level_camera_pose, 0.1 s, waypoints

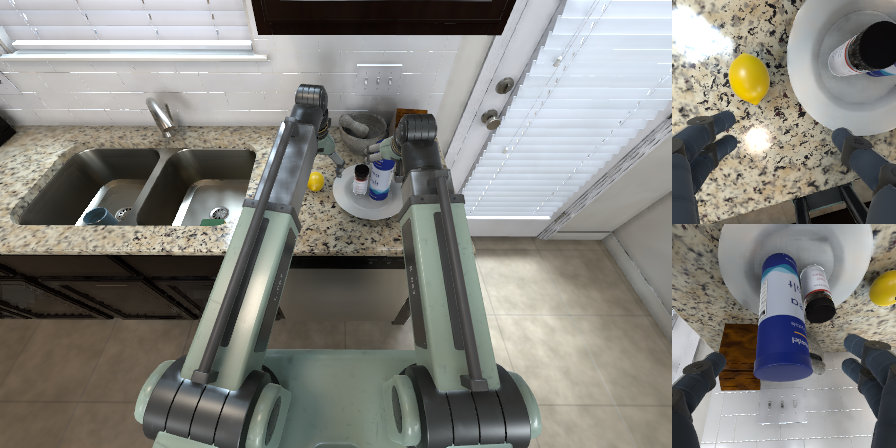R 149 509 597, -2 79 62, -100 -1 -3, 103, tips 0 -61 145, 12 60 147, -12 60 146. L -39 571 618, 6 99 16, 93 0 -37, 84, tips 0 51 146, 12 -50 147, -12 -50 146. Camera 727, 0 81 58, 100 0 0
R537627399498579562400499497103t500500500i500500500m500500500 L490643404506599516593500463084t500500500i500500500m500500500

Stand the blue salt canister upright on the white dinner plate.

R538615389498579562400500497104t500500499 L490643404507599516593500463085t500501500i500499500
